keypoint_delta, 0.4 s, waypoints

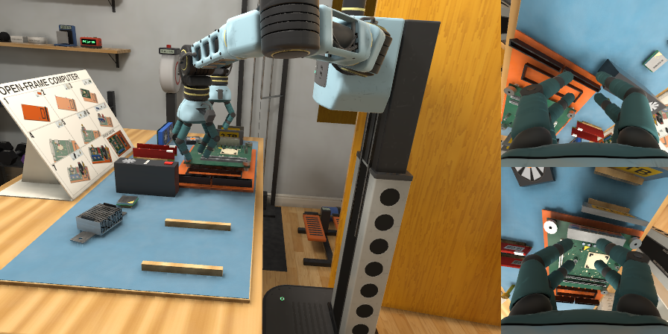R -93 287 1166, 2 100 -8, 98 0 18, 31, tips 19 -23 131, 19 24 131, -19 23 131, -19 -24 131. L -123 276 828, -3 100 4, -86 -1 -50, 30, tips 19 23 131, 19 -23 131, -19 -23 131, -19 23 131. Base. Camera 396, 2 35 94, 100 -6 0

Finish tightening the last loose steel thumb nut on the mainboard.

R453508497490500531483500472t500500500i500501500m500500500r500500500 L529476404501501490509501495t500501500i500499500m500500500r500500500 B500500500
